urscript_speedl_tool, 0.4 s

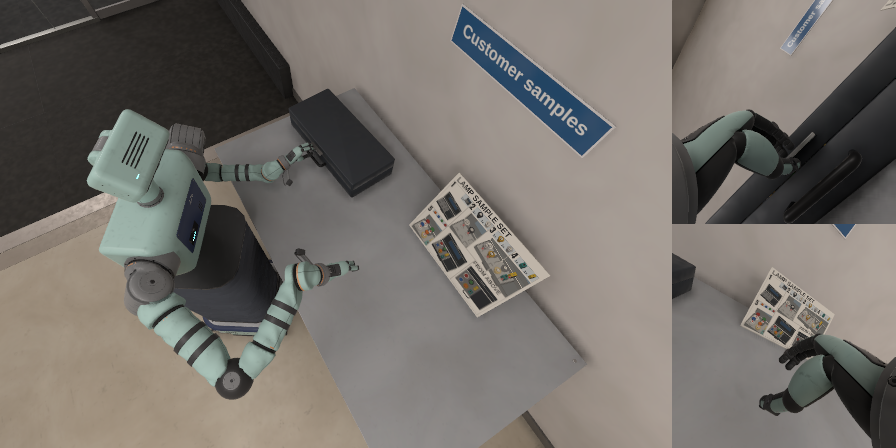R 5 1006 326, 15 96 23, 97 -19 17, 50, tips 13 8 104, 18 70 105, 3 70 105. L -121 1126 890, 73 45 50, -38 89 -25, 10, tips 12 -26 105, 18 -49 103, 4 -48 103. Base. Camera 1207, -1 90 44, 100 2 0

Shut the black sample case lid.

speedl(in_tool([0.000, 0.000, 0.000, 0.00, 0.00, 0.00]), a=5) # right
rq_move(98) # right
set_thumb([0.000, 0.000, 0.000]) # right
set_index([0.000, 0.000, 0.000]) # right
set_middle([0.000, 0.000, 0.000]) # right
speedl(in_tool([0.001, 0.012, -0.032, 0.00, 0.00, 0.00]), a=5) # left
rq_move(199) # left
set_thumb([0.000, 0.006, 0.000]) # left
set_index([0.000, -0.005, 0.002]) # left
set_middle([0.001, -0.013, 0.005]) # left
set_base([0.000, 0.000, 0.000])
